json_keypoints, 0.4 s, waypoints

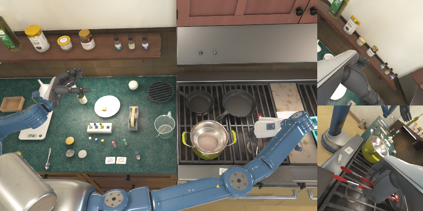R 497 -933 114, 14 -5 -99, 14 99 -4, 31, tips 21 33 177, 34 85 178, 9 85 178, -14 58 90, -31 56 82. L 653 -32 457, 47 -87 -17, -86 -49 13, 136, tips 21 15 175, 30 -148 177, 6 -149 178, -18 -150 173, -40 -147 146. Camera -91 -479 1393, 53 6 -84, 3 -100 -6
{"right": {"points": [479.8, -926.4, 232.9, 493.2, -958.1, 115.2, 500.2, -907.9, 113.4], "thumb": [20.9, 33.1, 176.6], "index": [33.9, 85.4, 178.2], "middle": [9.3, 84.9, 178.0], "ring": [-14.0, 57.9, 90.4], "little": [-30.6, 56.2, 81.7]}, "left": {"points": [596.9, 71.9, 477.1, 585.6, -70.5, 467.0, 720.3, 6.1, 446.4], "thumb": [21.3, 15.4, 175.3], "index": [29.9, -148.4, 177.0], "middle": [5.6, -149.0, 177.9], "ring": [-17.8, -149.9, 172.6], "little": [-39.9, -147.0, 145.9]}}

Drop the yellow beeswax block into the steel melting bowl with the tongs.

{"right": {"points": [479.2, -925.1, 234.4, 493.9, -949.1, 116.4, 498.8, -914.0, 115.2], "thumb": [21.1, 36.7, 176.0], "index": [33.7, 83.7, 177.7], "middle": [9.2, 83.3, 177.3], "ring": [-14.0, 58.1, 90.8], "little": [-29.6, 55.6, 83.3]}, "left": {"points": [596.7, 71.9, 476.9, 585.5, -70.5, 466.9, 720.2, 6.1, 446.4]}}
